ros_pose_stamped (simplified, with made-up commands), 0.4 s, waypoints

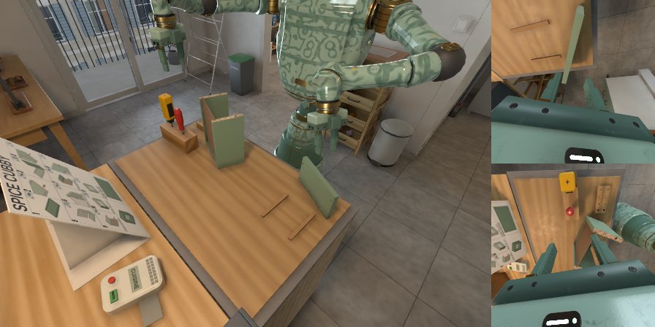R 583 -281 390, 1 -1 -100, -100 -9 -1, 66. L 474 285 224, 17 27 -95, -85 52 0, 44. Base. Camera 1084 454 704, -56 -46 -68, -63 78 -1
right_pose: {position: {x: 0.5833, y: -0.2813, z: 0.3904}, orientation: {x: 0.738, y: -0.675, z: 0.006, w: 0.000}}
right_gripper: {position: 0.0658}
left_pose: {position: {x: 0.4739, y: 0.2850, z: 0.2238}, orientation: {x: -0.483, y: 0.861, z: 0.078, w: 0.140}}
left_gripper: {position: 0.0438}
base: {forward: 0.0000, left: 0.0000, turn_left: 0.000}

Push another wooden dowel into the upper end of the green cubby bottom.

right_pose: {position: {x: 0.5871, y: -0.2868, z: 0.3869}, orientation: {x: 0.738, y: -0.675, z: 0.003, w: -0.001}}
left_pose: {position: {x: 0.4773, y: 0.2805, z: 0.2236}, orientation: {x: -0.483, y: 0.861, z: 0.081, w: 0.139}}
base: {forward: 0.0010, left: -0.0011, turn_left: -0.003}
